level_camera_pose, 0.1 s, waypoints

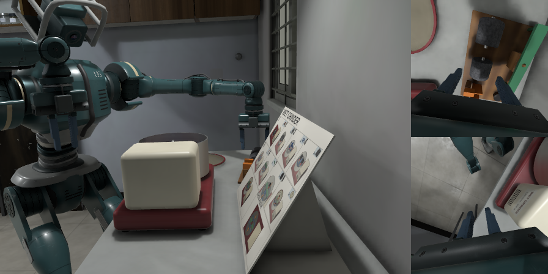R -331 150 718, 0 100 1, 80 -1 60, 26. L 170 283 1148, 0 100 -1, 97 0 -24, 76. Base. Camera 379, -1 20 98, 100 5 0
R417538430500600501580499560026 L543571537500600499597500476076 B500500500

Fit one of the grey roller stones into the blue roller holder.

L543573537
